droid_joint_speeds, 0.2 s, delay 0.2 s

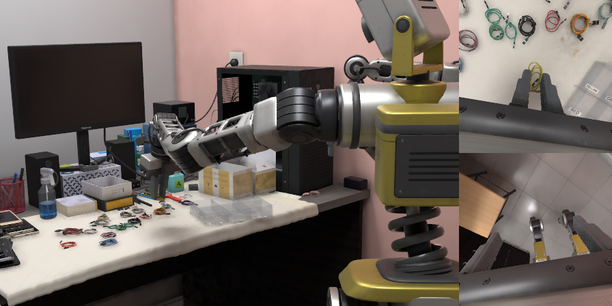R joints 97 2 -85 85 -83 96 -96, 397 68 240, 0 0 -100, 0 -100 0, 110. L joints 53 53 -29 49 49 -83 25, 516 596 97, 19 17 -97, 68 -73 1, 16. Torso joints 384. Camera -1157 265 544, 98 8 -19, 7 -100 -2

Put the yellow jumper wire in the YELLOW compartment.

[0.00, 0.00, 0.00, 0.00, 0.00, 0.00, 0.00, 0.00, 0.17, -0.39, -0.16, -0.06, -0.22, 0.27, -0.21, 0.85, 0.000]
